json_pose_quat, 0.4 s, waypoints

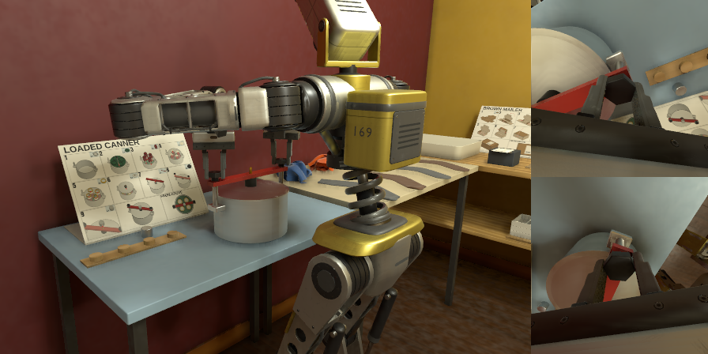R 348 -96 201, 0 0 -100, -83 -55 0, 36. L 348 167 201, 0 0 -100, 60 80 0, 33. Base. Camera -543 821 469, 70 -67 -24, -69 -73 0
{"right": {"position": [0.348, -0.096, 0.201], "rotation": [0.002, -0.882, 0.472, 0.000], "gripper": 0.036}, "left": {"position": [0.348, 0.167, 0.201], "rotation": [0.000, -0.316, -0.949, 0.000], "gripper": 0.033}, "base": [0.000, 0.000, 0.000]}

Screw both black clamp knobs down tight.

{"right": {"position": [0.349, -0.097, 0.201], "rotation": [0.003, -0.769, 0.640, 0.000], "gripper": 0.026}, "left": {"rotation": [0.000, -0.497, -0.868, 0.000], "gripper": 0.000}}
